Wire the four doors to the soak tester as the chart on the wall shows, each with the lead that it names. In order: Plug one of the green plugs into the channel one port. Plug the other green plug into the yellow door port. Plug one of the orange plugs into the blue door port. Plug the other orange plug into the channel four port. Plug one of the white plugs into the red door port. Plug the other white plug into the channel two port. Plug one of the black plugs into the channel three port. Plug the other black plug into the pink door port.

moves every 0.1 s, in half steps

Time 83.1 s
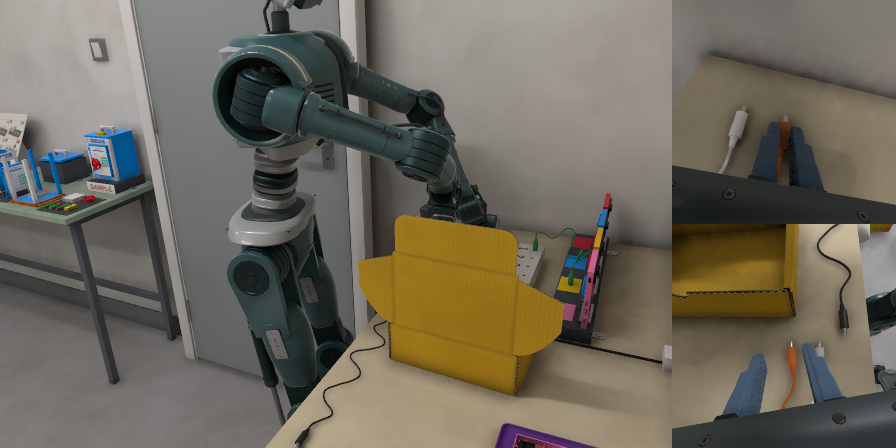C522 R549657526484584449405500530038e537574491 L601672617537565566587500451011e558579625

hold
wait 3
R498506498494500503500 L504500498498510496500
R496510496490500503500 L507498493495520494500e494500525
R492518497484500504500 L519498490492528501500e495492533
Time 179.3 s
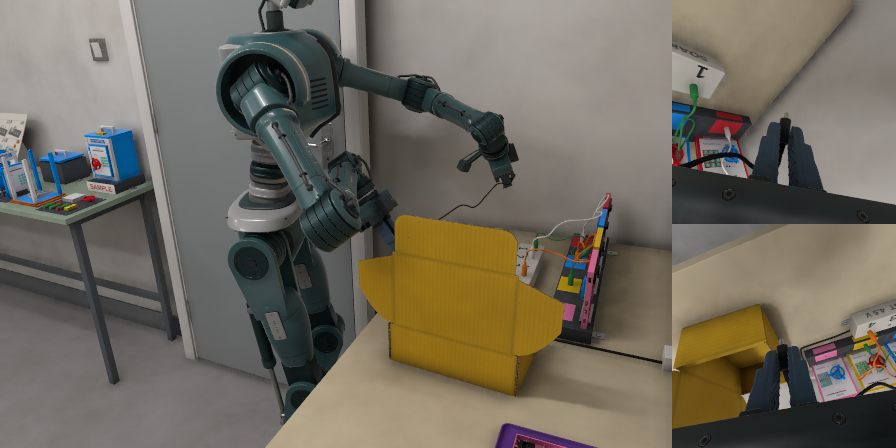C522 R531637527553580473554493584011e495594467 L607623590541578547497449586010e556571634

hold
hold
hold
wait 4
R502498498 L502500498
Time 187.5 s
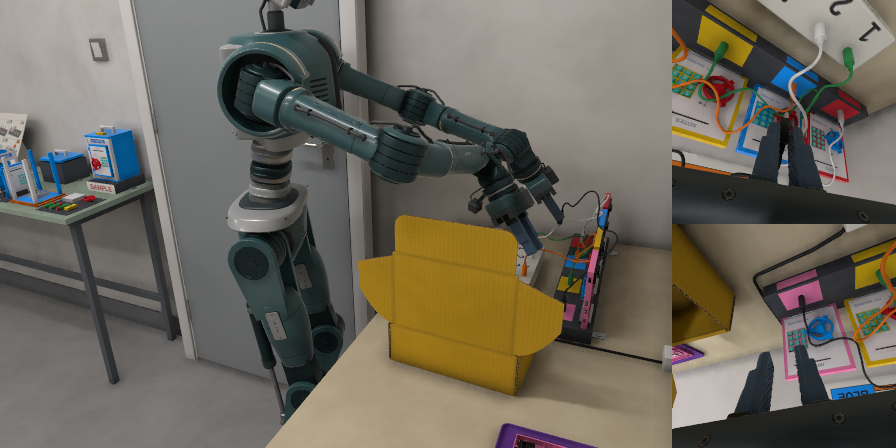C522 R595632507542580457563509578024e525569479 L626635552558581496511498599010e552576615

R408488481503494506500e454488434 L404562467499502490500
R421506492505496506500e461500453 L414560480497502490500e484542524
R434516498e469504469 L433560492497504492500
R448516503502500504500 L462552500497504494500
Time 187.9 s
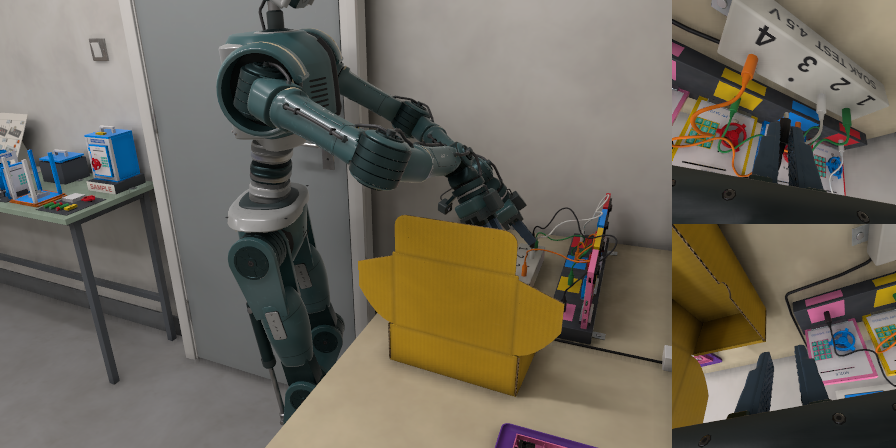C522 R580633505541582460560508580024e516568468 L609648549563577493513499599010e548585620

R464516503 L488544499498502496500
R480510502502500502500 L504530500
L506514499
hold
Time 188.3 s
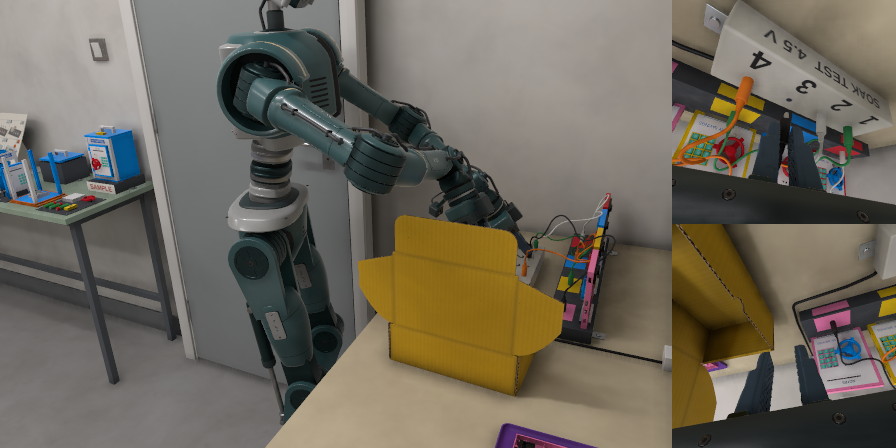C522 R576635506540583461560508580024e514569466 L609653549564576492513499599010e546588620

hold
L500500500
L500504500
L500510500498500500500
L498512500498502498500
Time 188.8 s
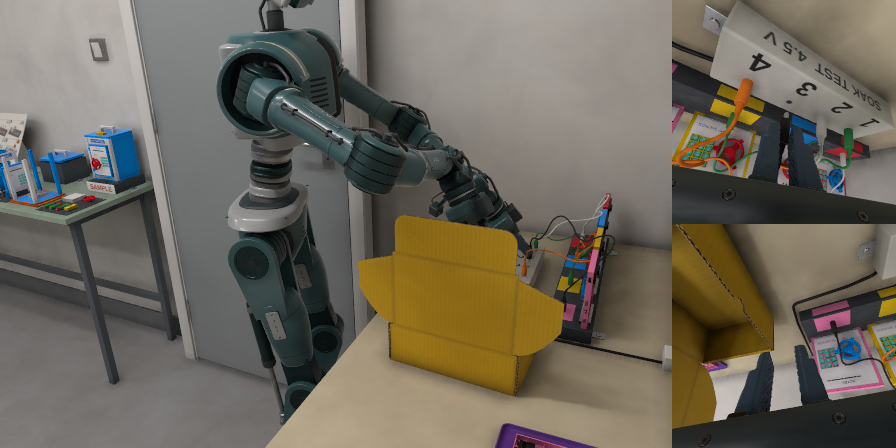C522 R576635506540583461560508580024e514569466 L609654549564576491513500599010e546588619

L498512502498500498500
L500512502
L500512500498500500500
L500510500
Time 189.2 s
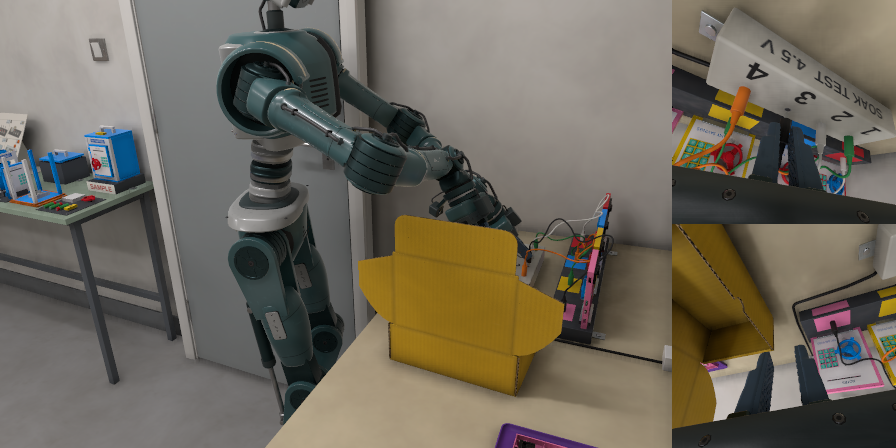C522 R576635506540583461560508580024e514569466 L609656549565576490513501599010e545590619

L500510502
L500510500
L500510500
L500512500
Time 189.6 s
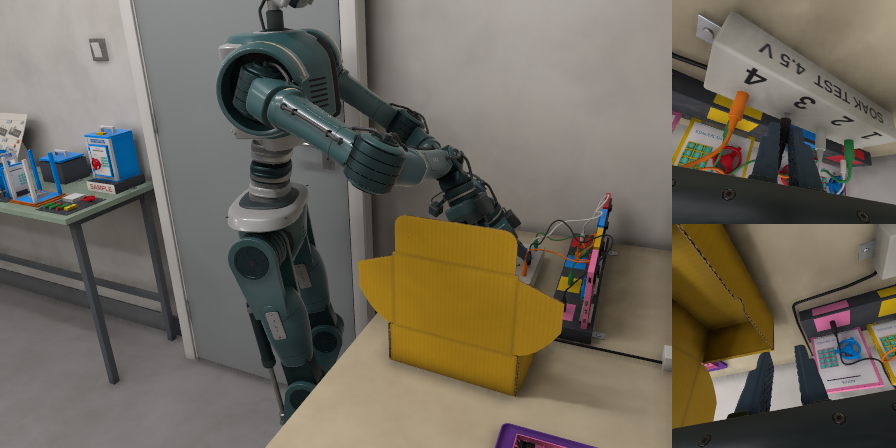C522 R576635506540583461560508580024e514569466 L609658549565575490513502599010e544590619

L500516502
L498520502
L496522502
L494526503
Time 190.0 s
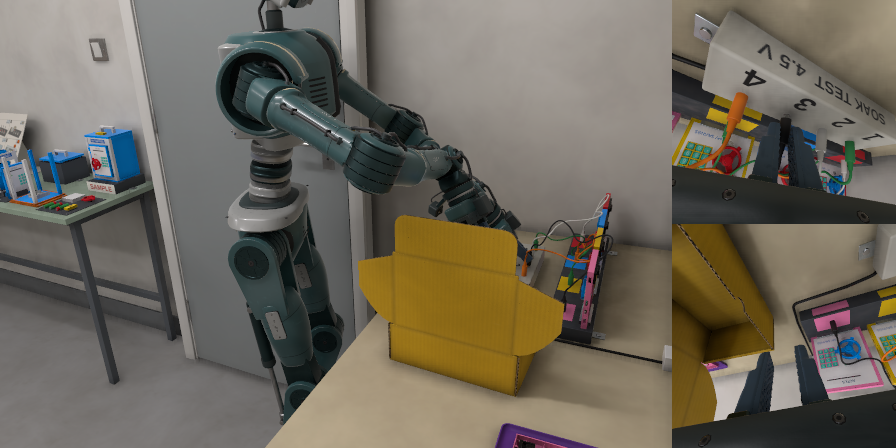C522 R576635506540583461560508580024e514569466 L610658549566574490513502599010e544591618

L494530503
hold
L494530505
hold
hold
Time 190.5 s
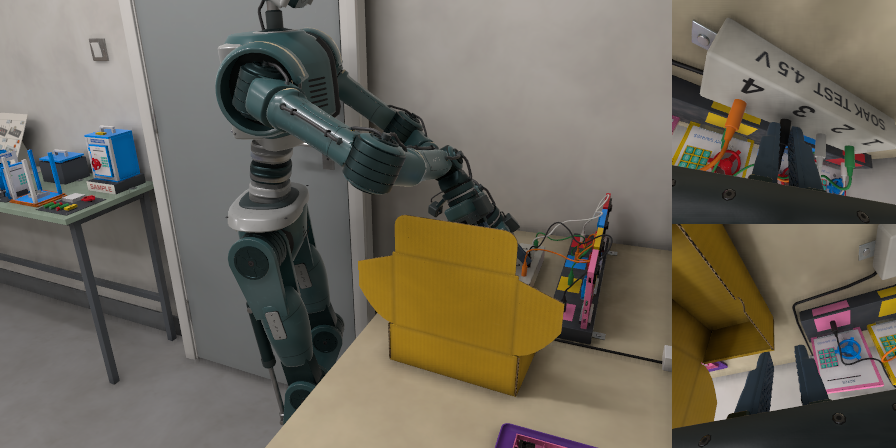C522 R576635506540583461560508580024e514569466 L609660549566574490513502599010e543591618

L498514502
L498506502
L500502502
L500498500
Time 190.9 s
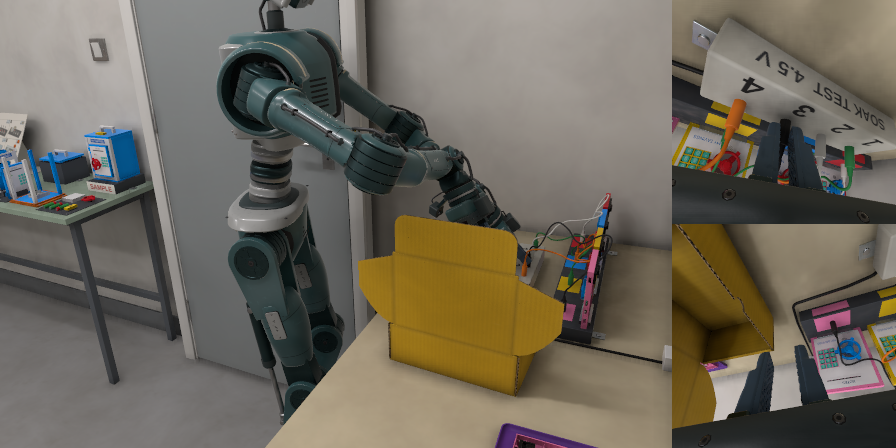C522 R576635506540583461560508580024e514569466 L609660549565575490513502599010e544591618

hold
L500496500
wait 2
L500500500
hold
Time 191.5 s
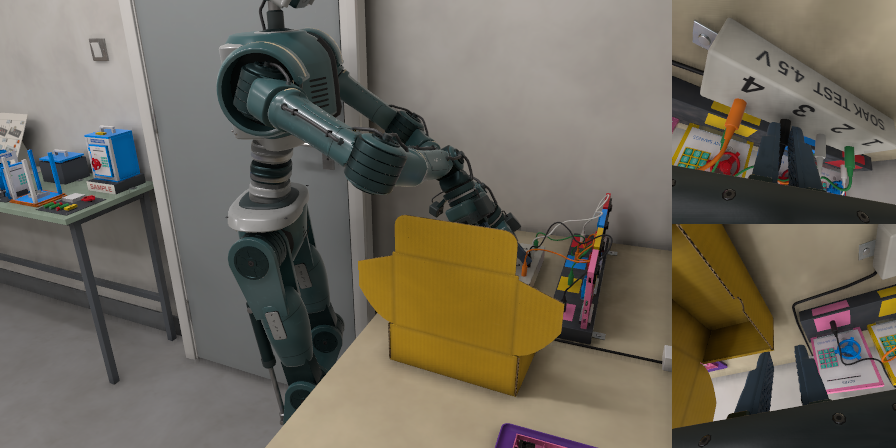C522 R576635506540583461560508580024e514569466 L609660549564576490513502599010e544591618

hold
hold
L500500500500500500513
hold
hold
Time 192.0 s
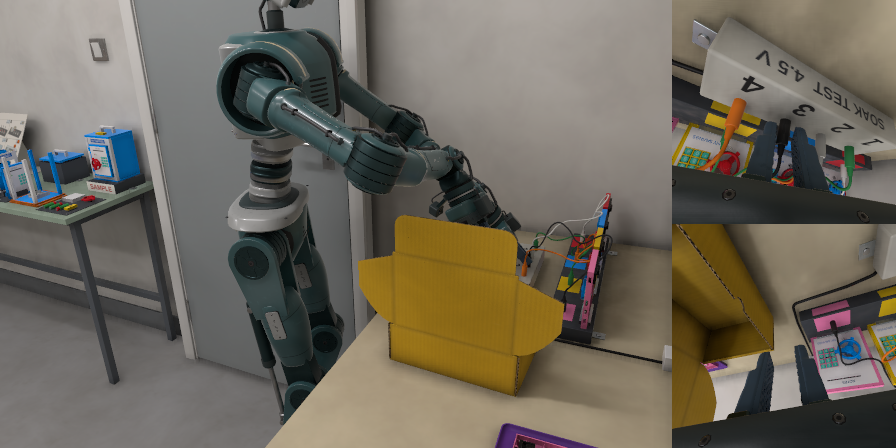C522 R576635506540583461560508580024e514569466 L609659549564576490513502599022e544591618

L498500500
hold
hold
R498500498500498500526 L496496500
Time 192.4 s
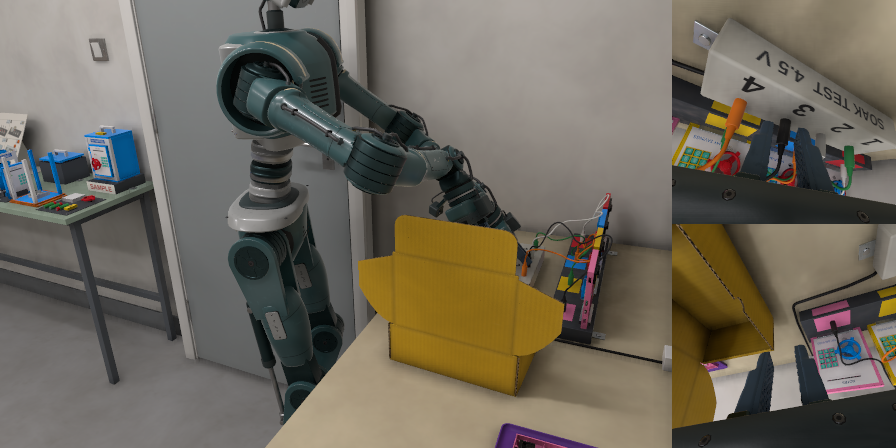C522 R576635506540583461560508580024e514569466 L609659549565576490513502599023e544591618

R495498494 L484482502
R493496491500500498500 L468462503
R489494487502500496500 L454442502502500500500
R482492480502498496500 L449434493506496499500
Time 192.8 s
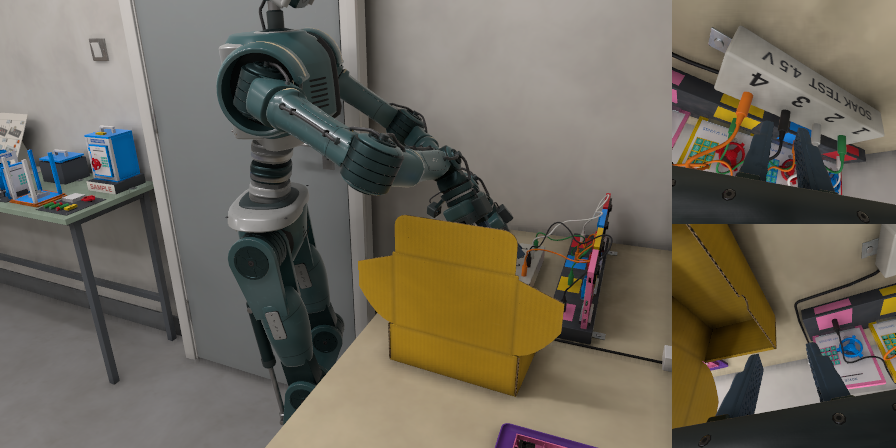C522 R574634504542582462559507580049e512569464 L603652549565576490513501599023e545591624

R473488466501496494500 L455436468510490501500
R468488461503496494500 L466438455514486503526e506474439
R470492465504496496500 L475438470512488503500e509470451
R478494476 L481442494508492501500
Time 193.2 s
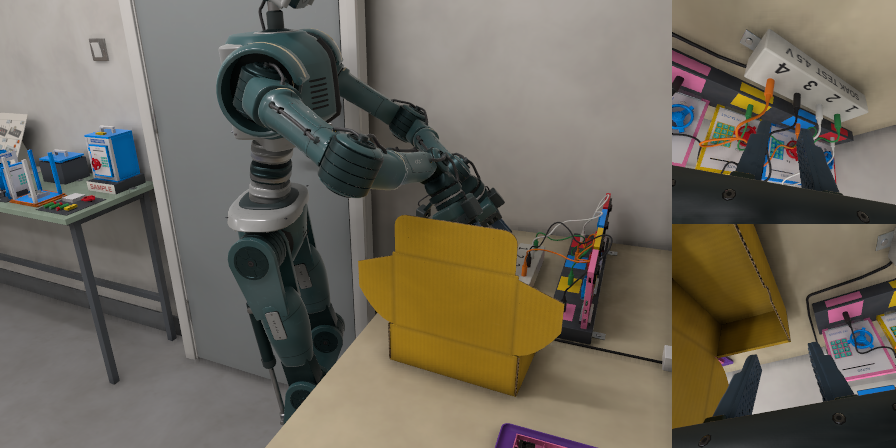C522 R568632497546582465558503582050e503566457 L595639543564577501506494600033e547586617

R485496489502498500500 L487454507504496502500
R490500497 L491470509502496502500
L494486503502498502500
R500500500
